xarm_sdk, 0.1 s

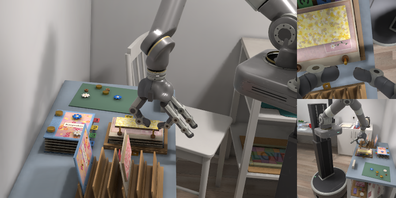R 331 321 91, -3 -2 -100, -93 -36 4, 22, tips 0 -24 158, 30 125 157, 0 21 160, -30 125 157. Base. Camera -428 1441 866, 51 -73 -45, -79 -60 7
arm.set_servo_cartesian([330.6, 321.2, 90.5, 177.8, -0.5, -68.8])
arm.set_gripper_position(125)
arm.move_thumb(0.0, -24.2, 157.8)
arm.move_index(30.3, 124.9, 156.5)
arm.move_middle(0.0, 21.4, 160.3)
arm.move_ring(-30.3, 124.6, 157.1)
base.move(0.0, 0.0, 0.0)

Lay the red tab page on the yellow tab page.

arm.set_servo_cartesian([329.5, 324.4, 95.8, 176.1, -1.0, -67.4])
arm.set_gripper_position(123)
arm.move_thumb(0.0, -24.5, 157.9)
arm.move_index(30.3, 124.8, 156.9)
arm.move_middle(0.0, 21.5, 160.2)
arm.move_ring(-30.3, 124.6, 157.3)
base.move(0.2, 0.0, 0.0)
